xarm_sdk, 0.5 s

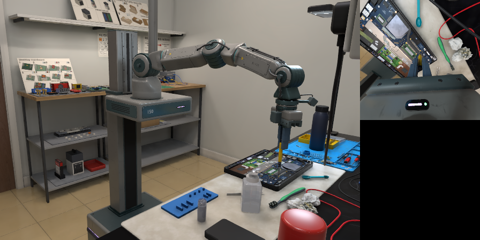R 774 12 130, 2 0 -100, 84 -55 1, 10. Base. Camera 1150 -848 409, -69 69 -23, 70 71 2
arm.set_servo_cartesian([774.1, 11.8, 130.3, 179.2, -0.6, 56.7])
arm.set_gripper_position(80)
base.move(0.0, 0.0, 0.0)

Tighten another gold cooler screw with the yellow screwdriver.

arm.set_servo_cartesian([775.0, 9.2, 133.2, 179.6, -1.0, 28.3])
arm.set_gripper_position(0)
